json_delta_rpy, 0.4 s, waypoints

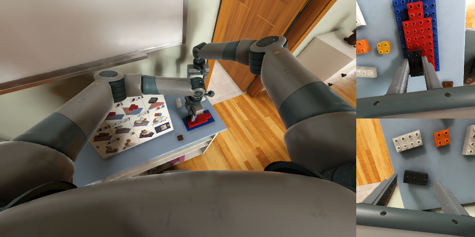R 747 -181 51, 0 0 -100, 3 100 0, 88. L 501 -120 47, 0 0 -100, -96 -29 0, 30. Base. Head -5 61. Camera 118 -5 724, 49 -4 -87, -9 -100 0

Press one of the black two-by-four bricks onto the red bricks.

{"right": {"position": {"x": 1.5, "y": -1.1, "z": -0.7}, "rotation": {"roll": 0.1, "pitch": 0.1, "yaw": 0.0}}, "left": {"position": {"x": -0.7, "y": 0.3, "z": 5.8}, "rotation": {"roll": -0.1, "pitch": 0.1, "yaw": 0.0}, "grip": 0.00}, "base": {"forward": 0.1, "left": -0.1, "turn_left": 0.0}}
